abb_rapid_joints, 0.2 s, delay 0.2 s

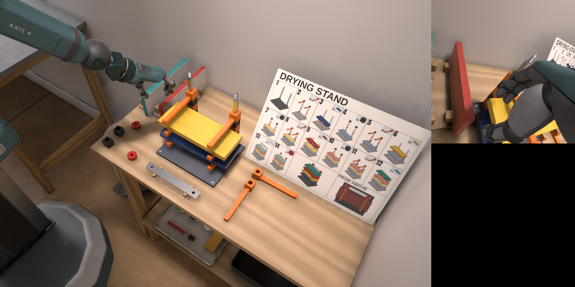R joints -60 29 108 2 13, 339 535 187, -7 16 -99, 64 76 7, 47, tips 15 16 125, 24 77 125, 6 77 126. Torso joints 608. Base. Camera 897 40 874, -35 50 -79, 82 57 1
MoveAbsJ [-60.3,28.6,107.6,1.7,13.2], vmax, fine, tool0;
g_MoveTo 46.5;
Set_thumb [14.9,15.5,124.8];
Set_index [24.0,76.7,125.1];
Set_middle [6.3,77.4,125.6];
Set_torso [608.5];
Set_base [0.0,0.0,0.0];

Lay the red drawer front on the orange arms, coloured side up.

g_MoveTo 46.7;
Set_thumb [14.8,15.8,124.8];
Set_index [23.9,76.8,125.0];
Set_base [-34.2,0.0,0.0];
